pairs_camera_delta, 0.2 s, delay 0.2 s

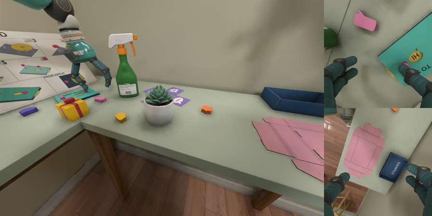R 348 -214 121, 0 85 52, -13 -52 85, 100, tips 0 -59 146, 12 58 146, -12 58 147. L -265 -95 435, 13 83 55, -98 18 -4, 72, tips 0 45 145, 12 -44 146, -12 -44 146. Base. Head -6 31. Camera 185, 0 -85 -52

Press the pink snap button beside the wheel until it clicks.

R: position x=-1 y=-1 z=+2 rotation rx=-0.1 ry=+0.0 rz=+0.0 grip=+1 thumb thumb_x=+0 thumb_y=+0 thumb_z=+0 index index_x=+0 index_y=+0 index_z=+0 middle middle_x=+0 middle_y=+0 middle_z=+0 | L: position x=+0 y=+0 z=-1 rotation rx=-1.2 ry=+0.1 rz=+0.4 grip=+1 thumb thumb_x=+0 thumb_y=+0 thumb_z=+1 index index_x=+0 index_y=+0 index_z=+0 middle middle_x=+0 middle_y=+0 middle_z=+0 | base forward=+0 left=+0 turn_left=+0.0
